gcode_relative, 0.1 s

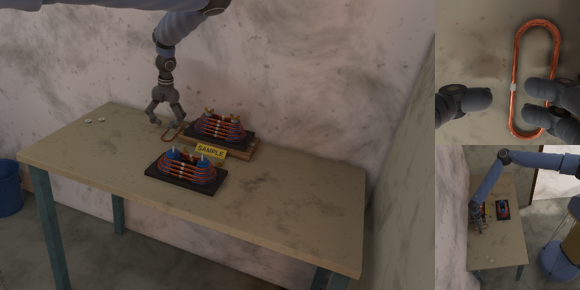R 815 -466 29, 1 0 -100, -19 -98 0, 29, tips 0 -26 159, 15 25 160, -15 25 160. Base. Camera -435 -689 702, 86 0 -51, 5 -99 9

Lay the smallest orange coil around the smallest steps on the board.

G91 G1 X0.5 Y0.1 Z-4.0 A0.0 B0.0 C0.0 S21.0
M100 (thumb) 0.0 1.0 0.9
M100 (index) 0.0 -2.2 0.0
M100 (middle) 0.0 -1.7 0.2
